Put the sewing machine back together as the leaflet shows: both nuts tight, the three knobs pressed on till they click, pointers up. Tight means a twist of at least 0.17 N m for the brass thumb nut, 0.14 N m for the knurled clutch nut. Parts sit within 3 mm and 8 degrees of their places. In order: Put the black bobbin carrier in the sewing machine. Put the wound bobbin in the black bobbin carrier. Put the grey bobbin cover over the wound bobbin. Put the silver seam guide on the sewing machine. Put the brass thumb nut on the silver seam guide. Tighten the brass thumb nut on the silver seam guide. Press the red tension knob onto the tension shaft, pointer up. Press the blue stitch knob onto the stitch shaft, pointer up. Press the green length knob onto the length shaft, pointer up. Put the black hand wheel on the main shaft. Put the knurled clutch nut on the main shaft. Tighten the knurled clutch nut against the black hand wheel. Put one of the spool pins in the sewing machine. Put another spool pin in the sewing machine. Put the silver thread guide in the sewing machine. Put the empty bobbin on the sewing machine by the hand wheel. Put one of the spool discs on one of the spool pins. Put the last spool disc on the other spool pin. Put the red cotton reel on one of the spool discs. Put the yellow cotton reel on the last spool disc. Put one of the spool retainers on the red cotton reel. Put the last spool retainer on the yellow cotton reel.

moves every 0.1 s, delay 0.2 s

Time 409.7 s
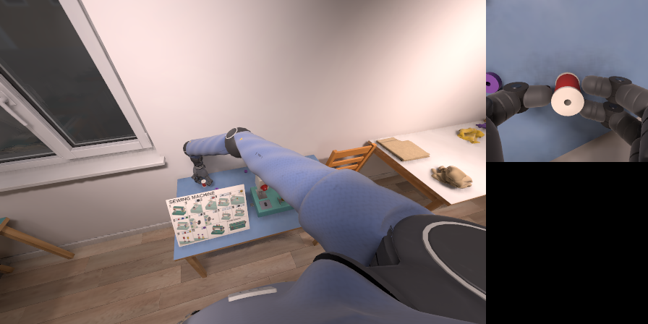C546 R428743436500600500410500543028t500473659i515524660m485523661e498599372 E480545

Ri500495500
Rt500501499i500500499m500498499
R501497498t500505498i500500499m500495499
R501496498i500500499
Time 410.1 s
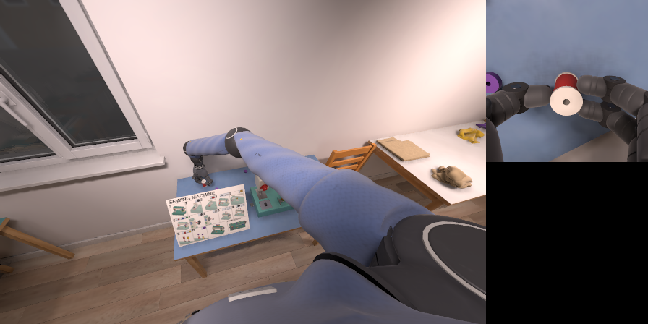C546 R428743436500600500410500543027t500471659i515519660m485522660e498599372 E480545

R500494499t500505498i500498499
R500492499m500496498
R500490498t500505499i500497499m500495498
R500489498
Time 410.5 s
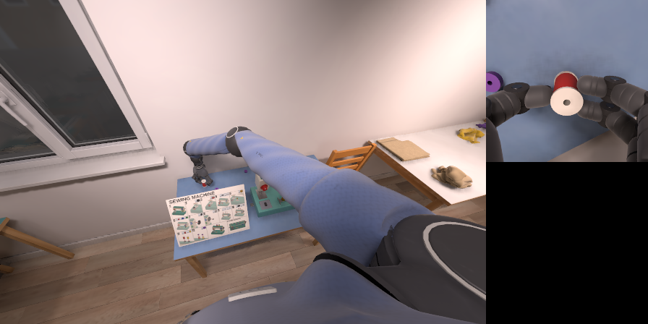C546 R428742436500600500410500543024t500474658i515520660m485521661e499598373 E480545

R500489498
R500489498
R500493498
hold
